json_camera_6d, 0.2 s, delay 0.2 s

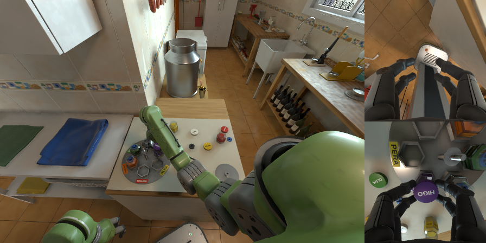R -137 142 780, 0 68 74, -88 -35 32, 37, tips 18 -26 147, 18 28 146, -18 29 146, -18 -25 146. L -263 432 507, 0 68 74, 67 -54 50, 40, tips 18 28 147, 18 -28 146, -18 -28 146, -18 28 147. Base. Camera 764, 0 -68 -74
{"right": {"position": [-0.137, 0.142, 0.780], "rotation": [-0.478, 0.647, -0.595, -0.879, -0.351, 0.324], "gripper": 0.037, "thumb": [0.018, -0.026, 0.147], "index": [0.018, 0.028, 0.146], "middle": [-0.018, 0.029, 0.146], "ring": [-0.018, -0.025, 0.146]}, "left": {"position": [-0.263, 0.432, 0.507], "rotation": [-0.739, -0.498, 0.454, 0.674, -0.544, 0.500], "gripper": 0.040, "thumb": [0.018, 0.028, 0.147], "index": [0.018, -0.028, 0.146], "middle": [-0.018, -0.028, 0.146], "ring": [-0.018, 0.028, 0.147]}, "base": [0.000, 0.000, 0.000]}

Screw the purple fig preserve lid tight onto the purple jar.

{"right": {"position": [-0.137, 0.138, 0.778], "rotation": [-0.483, 0.644, -0.593, -0.875, -0.355, 0.328], "gripper": 0.058, "thumb": [0.018, -0.036, 0.147], "index": [0.018, 0.039, 0.146], "middle": [-0.018, 0.038, 0.146], "ring": [-0.018, -0.037, 0.146]}, "left": {"position": [-0.263, 0.432, 0.507], "rotation": [-0.739, -0.499, 0.453, 0.674, -0.543, 0.501], "gripper": 0.040, "thumb": [0.018, 0.028, 0.147], "index": [0.018, -0.028, 0.147], "middle": [-0.018, -0.028, 0.147], "ring": [-0.018, 0.028, 0.147]}, "base": [0.000, 0.000, 0.000]}
